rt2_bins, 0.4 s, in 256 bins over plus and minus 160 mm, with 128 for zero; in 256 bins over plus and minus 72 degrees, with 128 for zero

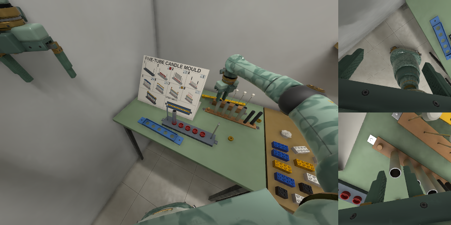R 583 -429 929, -2 -1 -100, 11 -99 1, 33. L 523 272 1201, 0 1 -100, 0 -100 -1, 110. Base. Camera 142 -16 1379, 66 -14 -74, -21 -98 0

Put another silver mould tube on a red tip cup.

0 128 128 114 128 128 128 179 128 128 128 128 128 128 0 128 128 128
